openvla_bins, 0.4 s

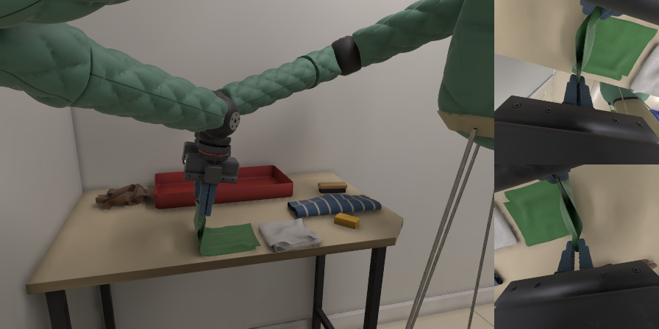R -115 70 864, -16 96 22, -96 -10 -25, 10. L -93 100 766, -16 95 25, 96 10 25, 3. Base. Camera 417, 0 -96 -28

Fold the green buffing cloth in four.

174 147 146 121 120 157 12 171 148 146 123 119 158 10 128 128 128
